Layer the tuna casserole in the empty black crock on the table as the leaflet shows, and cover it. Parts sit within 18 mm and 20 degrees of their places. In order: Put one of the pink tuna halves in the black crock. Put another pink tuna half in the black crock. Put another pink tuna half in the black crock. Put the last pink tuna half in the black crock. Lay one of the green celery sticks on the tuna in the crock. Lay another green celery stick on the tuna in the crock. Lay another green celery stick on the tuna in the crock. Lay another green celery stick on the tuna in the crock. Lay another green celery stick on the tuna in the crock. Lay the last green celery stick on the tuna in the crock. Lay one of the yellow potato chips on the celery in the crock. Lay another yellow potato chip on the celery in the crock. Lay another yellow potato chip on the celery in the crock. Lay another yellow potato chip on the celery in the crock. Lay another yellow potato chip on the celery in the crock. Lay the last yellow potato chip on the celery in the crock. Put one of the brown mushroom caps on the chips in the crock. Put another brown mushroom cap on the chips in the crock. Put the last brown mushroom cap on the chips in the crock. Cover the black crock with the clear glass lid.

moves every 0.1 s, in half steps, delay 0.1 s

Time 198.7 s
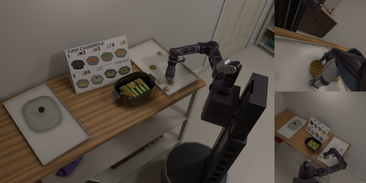C548 R580845592500600499483499401040t512502604i513571605m505537562r492534555l483533550e645795624

Ri501488499r500500497
Rt501516499i501490499m500500497l500500498
Rt501516499i501491499r500500498l501500498
Rt501516499i501490499m500500497r500500498
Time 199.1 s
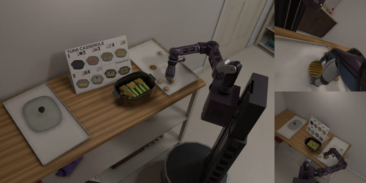C548 R580844592500600499483499401033t512506604i513565605m505537557r492534552l483533546e645795624

Rt501513500i501493500r500500498l500500498
R499502496t500510500i500495500m500500497r500500498
R499498496t500508500i500496500
R499490498t500507500i500498500m500500499r499501499l500501499
R499476498498502501500t500506500i500498500m500500501l500501500
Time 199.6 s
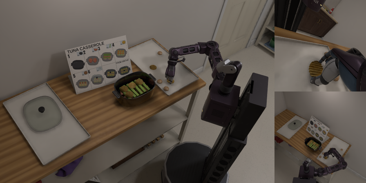C548 R580844592500600499483499401032t512507605i513566605m505537555r492534550l482533545e645794624

R501460498498504501500t501503500i500499500m500500503r500501501l500501501
R499438496500514500500m500500504r500500503l500500502
R496414495500530500500l500499502
R486398489500542500500t500502500m500500502r500500502l500499502
